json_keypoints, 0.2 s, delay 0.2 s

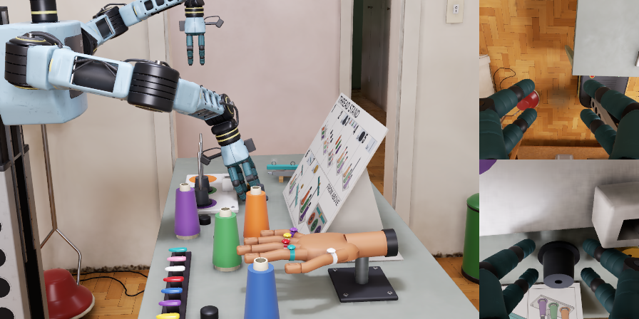R 538 -62 27, 34 -4 -94, 11 99 -1, 49, tips 19 -32 131, 19 32 131, -19 33 131, -19 -32 131. L 408 421 310, 0 0 -100, 0 -100 0, 50, tips 19 33 131, 19 -33 131, -19 -33 131, -19 33 131. Base. Camera 443 -1504 510, 5 96 -27, 100 -6 -3
{"right": {"points": [496.9, -56.4, 140.0, 534.0, -95.9, 27.6, 541.8, -27.7, 27.2], "thumb": [18.6, -32.4, 131.2], "index": [18.6, 32.5, 130.9], "middle": [-18.6, 32.9, 131.4], "ring": [-18.6, -31.8, 130.6]}, "left": {"points": [408.3, 421.0, 430.3, 408.0, 386.0, 310.3, 407.9, 456.0, 310.3], "thumb": [18.6, 32.8, 130.8], "index": [18.6, -33.4, 131.2], "middle": [-18.6, -33.4, 131.2], "ring": [-18.6, 32.5, 131.0]}, "base": [0.0, 0.0, 0.000]}

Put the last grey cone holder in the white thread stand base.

{"right": {"points": [497.2, -56.8, 138.2, 535.7, -84.0, 25.7, 540.7, -40.4, 25.4], "thumb": [18.6, -19.5, 131.3], "index": [18.6, 20.4, 130.9], "middle": [-18.6, 19.1, 131.5], "ring": [-18.6, -19.8, 131.6]}, "left": {"points": [408.3, 421.1, 430.3, 408.1, 386.0, 310.3, 408.0, 456.0, 310.3], "thumb": [18.6, 33.0, 130.9], "ring": [-18.6, 32.0, 131.3]}, "base": [0.1, -0.2, 0.000]}
